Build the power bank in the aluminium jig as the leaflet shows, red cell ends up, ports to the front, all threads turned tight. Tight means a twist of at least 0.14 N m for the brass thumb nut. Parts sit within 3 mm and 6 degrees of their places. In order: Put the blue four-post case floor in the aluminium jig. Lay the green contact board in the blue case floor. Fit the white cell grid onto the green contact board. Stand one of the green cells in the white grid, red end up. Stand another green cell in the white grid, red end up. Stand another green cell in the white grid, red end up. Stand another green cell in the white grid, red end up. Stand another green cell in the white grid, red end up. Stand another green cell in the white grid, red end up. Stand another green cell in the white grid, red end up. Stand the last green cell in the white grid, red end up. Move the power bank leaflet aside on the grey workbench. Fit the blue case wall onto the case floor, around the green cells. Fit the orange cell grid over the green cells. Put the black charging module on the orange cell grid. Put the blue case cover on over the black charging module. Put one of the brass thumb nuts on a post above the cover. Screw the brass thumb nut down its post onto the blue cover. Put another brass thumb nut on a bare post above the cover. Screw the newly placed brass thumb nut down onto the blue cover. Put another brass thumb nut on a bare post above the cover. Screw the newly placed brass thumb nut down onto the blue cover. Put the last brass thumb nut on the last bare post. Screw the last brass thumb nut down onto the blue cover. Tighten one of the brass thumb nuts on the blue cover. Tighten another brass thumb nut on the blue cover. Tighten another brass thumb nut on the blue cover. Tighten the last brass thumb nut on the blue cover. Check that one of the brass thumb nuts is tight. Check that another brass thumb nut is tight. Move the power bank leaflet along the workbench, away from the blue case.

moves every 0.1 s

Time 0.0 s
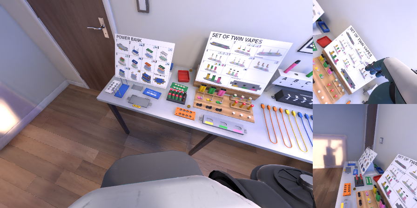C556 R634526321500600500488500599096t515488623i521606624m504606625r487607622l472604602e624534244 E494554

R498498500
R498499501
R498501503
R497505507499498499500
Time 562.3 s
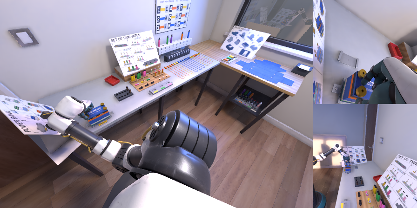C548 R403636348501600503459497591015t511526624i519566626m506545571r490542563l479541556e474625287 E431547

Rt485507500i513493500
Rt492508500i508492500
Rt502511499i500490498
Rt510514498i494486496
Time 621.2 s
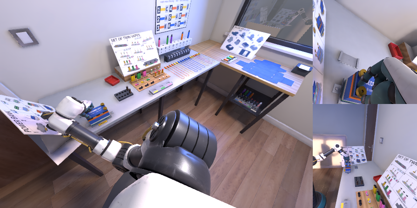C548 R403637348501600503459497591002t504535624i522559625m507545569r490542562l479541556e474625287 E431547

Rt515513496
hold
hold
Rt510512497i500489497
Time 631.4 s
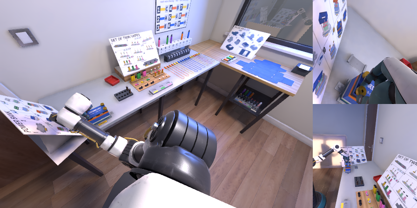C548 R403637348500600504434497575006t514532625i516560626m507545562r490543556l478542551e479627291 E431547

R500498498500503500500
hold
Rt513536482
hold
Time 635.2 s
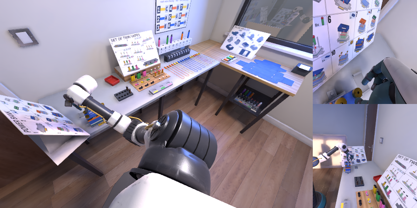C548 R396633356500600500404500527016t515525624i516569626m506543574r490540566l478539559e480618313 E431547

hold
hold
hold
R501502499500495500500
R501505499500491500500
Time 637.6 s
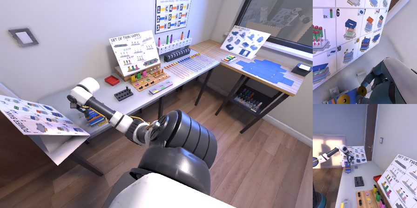C548 R396637356500600500402500519007t515531624i516562625m506544573r490541564l479539558e482619314 E431547

Rm500500497r500500497l501500497
Rm500500497r500500497
Rm500500497l500500498
Rm500500497r499500497l500500498
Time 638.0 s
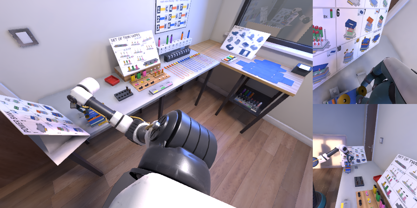C548 R396637356500600500402500519007t515531624i516561625m506544569r491540561l479539555e482619314 E431547

hold
R501498499501504500500m500500497r500501497l500501498
R501498499501511500500
R501498499500513500500m500500497r500501498l500501498
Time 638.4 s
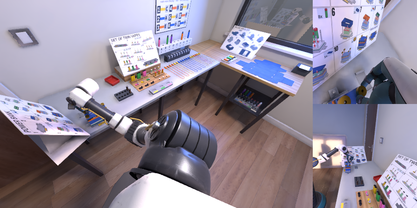C548 R396637356500600500404500528007t514531624i516561625m506544566r490541558l479540552e482620312 E431547

hold
Rm500501498r499501499l500501499
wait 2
Rt502507498i501493498
Rt500499500i500499500m500499501
Rt500498500i500502500
Rt500496500i500504500
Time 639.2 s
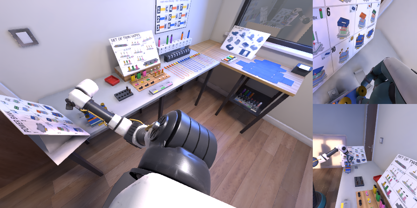C548 R396637356500600500405500532010t513529624i516563626m506544564r490542556l478541551e482620311 E431547

hold
Rt500498500
R500498498t501499500i500502500m500500503r500499502l500499502
Ri499502500m500500506r501497503l501497503
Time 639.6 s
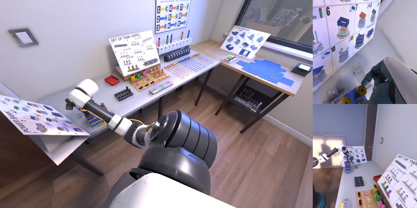C548 R396637356500600500405500532014t514527624i516567625m506544566r490541558l478541552e481620311 E431547

R500497498m500500506r500499506l501498505
R500495499t501499501i499501500m500500502
R500494499m500500502r500500503l500500503
Rm500500502r500500502
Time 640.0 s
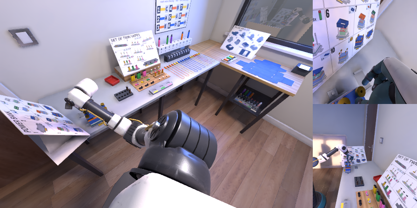C548 R396636356500600500405500532015t514526624i515568626m506544570r490540563l479539557e481620311 E431547

Rr500500502l500500502
Rm500500502r500500502
Rm500500502r500500502
Rm500500502r500500502l500500501
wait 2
R501498499500506500500
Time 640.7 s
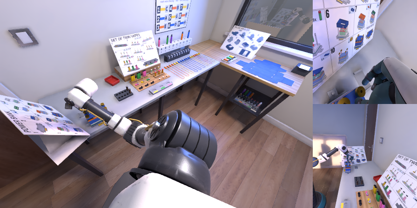C548 R396636356500600500405500533015t515525625i515568626m506543574r490540566l478539559e481620311 E431547

R501498499500512500500
R500499498500515500500
R500499498501515500500
R501498499501515500500
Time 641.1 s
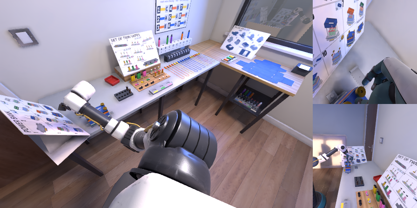C548 R396636356500600500414500552015t515525625i515568626m506543574r490540566l478539559e479621307 E431547

R501498499500515500500
R500498499500516500500
R500498499501514500500
R500499498501509500500
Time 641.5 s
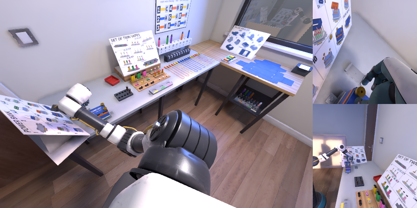C548 R396636356500600500427500568015t515525625i515568626m506543574r490540566l478539559e476622302 E431547

R501501499
R501500499500501500500
R501499499
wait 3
R500499499
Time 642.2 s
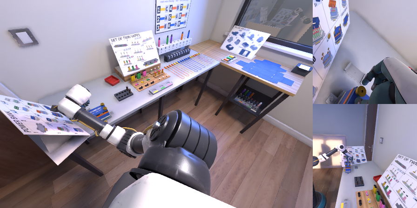C548 R396637356500600500428500569015t515525625i515568626m506543574r490540566l478539559e476622301 E431547

R500500499t500506500i500495500
hold
R501499498t500506500i500494500
Rt500502500i500494500
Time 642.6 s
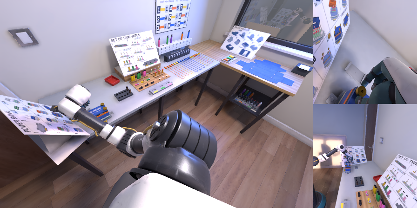C548 R396637356500600500428500569009t515529625i515564626m506543574r490540566l478539559e476622301 E431547

Ri500494500
Rt501506499i501496499
Rt502513496i502490496m500500498r500500498l501501499
Rt502520494i503485494m500500497r500500497l501501497
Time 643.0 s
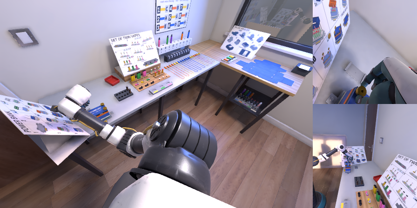C548 R396637356500600500428500569007t515531625i516561625m506544573r490540565l479539559e476622301 E431547

Rt502520494i503483494
Rt502519494m500500497r500500497
Rm500500497r500500497l500500498
Rm500500497l500500498
Rm500500497r500500497l500501498
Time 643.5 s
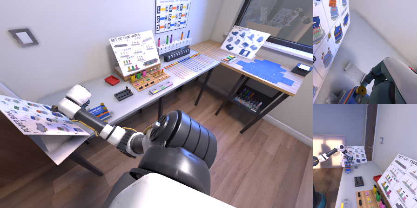C548 R396637356500600500428500569006t515532625i516561626m507544568r490540561l479540555e476622301 E431547

hold
R500499499500503500500t503527489i504475489m500500497r500501497l500501498
R500499499500510500500t504534484i505468483m500500497l500501498
R500498499500516500500t505535484i507467483r500501498
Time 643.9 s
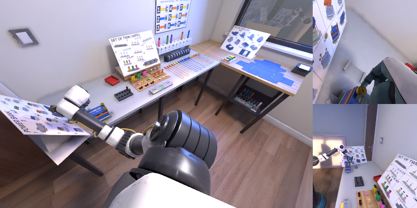C548 R396637356500600500435500576005t514532624i516561625m507544565r490541558l478541552e475622300 E431547

R501498499501519500500m500501498r500501498l500501498
R501498499501515500500t507535484
hold
Rm500501499r499502499
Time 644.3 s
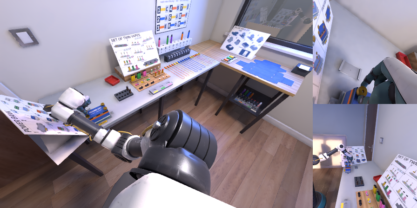C548 R397637356500600500448500585006t511532624i516561625m507545563r490542556l478542551e472621297 E431547

hold
Rt510535484
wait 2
R502498500500499500500t511535484i506468484
R502498500500498500500
hold
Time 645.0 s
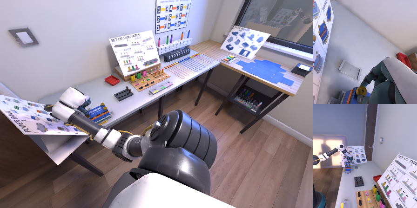C548 R397637356500600500446500584006t512532624i516560625m507546563r490543556l478542551e472621297 E431547

hold
hold
R501498500500503500500
R501498500500505500500t510536483
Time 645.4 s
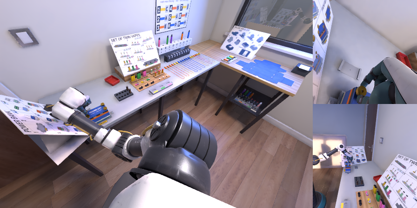C548 R397637357500600500448500585006t513532624i516560625m507546563r490543556l478542551e472621297 E431547

R501498499500505500500
hold
hold
R501498499501503500500
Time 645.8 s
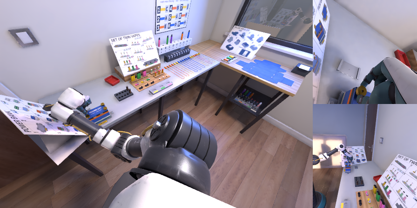C548 R397637357500600500451500587006t513532624i516560625m507546563r490543556l478542551e471621297 E431547

R501498499501505500500
R501498499500505500500
Rt511536483
hold
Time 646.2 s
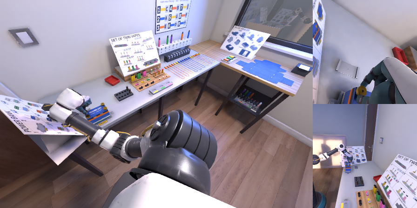C548 R397637357500600500456500590006t513532624i516560625m507546563r490543556l478542551e471621296 E431547

hold
R501498499500503500500
R501498499501506500500
R501498499501505500500
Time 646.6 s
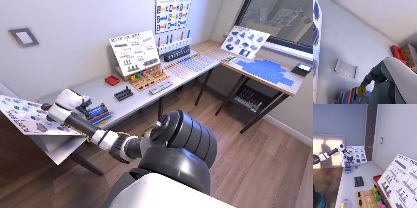C548 R397637357500600500460500592006t514532625i516560625m507546563r490543556l478542551e470620296 E431547

hold
R501498499500501500500
hold
hold
